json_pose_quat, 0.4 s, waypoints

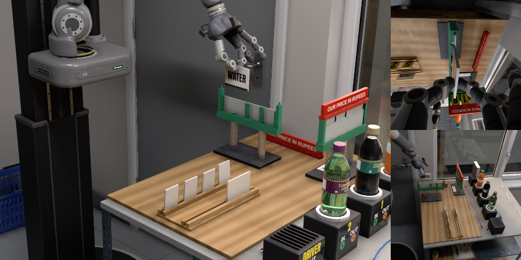R 394 402 320, 39 13 -91, -5 99 12, 1, tips 0 -13 176, 30 104 172, 0 10 179, -30 100 173. Base. Camera 1774 -1085 865, -68 64 -36, 68 73 1
{"arm": {"position": [0.394, 0.402, 0.320], "rotation": [0.201, -0.011, 0.977, 0.064], "gripper": 0.001, "thumb": [0.000, -0.013, 0.176], "index": [0.030, 0.104, 0.172], "middle": [0.000, 0.010, 0.179], "ring": [-0.030, 0.100, 0.173]}, "base": [0.000, 0.000, 0.000]}

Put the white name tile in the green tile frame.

{"arm": {"position": [0.386, 0.407, 0.285], "rotation": [0.202, -0.019, 0.977, 0.067], "gripper": 0.000, "thumb": [0.000, -0.008, 0.174], "index": [0.030, 0.104, 0.173], "middle": [0.000, 0.003, 0.175]}}
